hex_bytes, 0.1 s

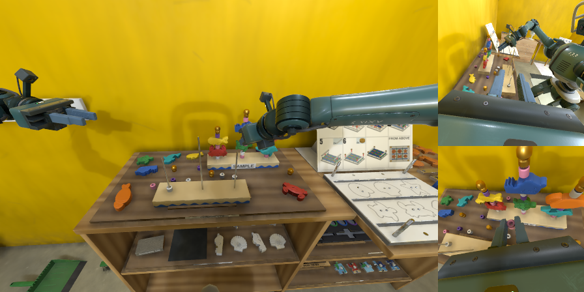R 90 238 427, -28 68 68, 92 -1 39, 16. L -356 138 372, 99 15 -5, -6 0 -100, 27. Base. Camera 410, 0 52 86, 100 0 0

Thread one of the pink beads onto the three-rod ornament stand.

88371675E800800800E09800800800800800800C08800800800
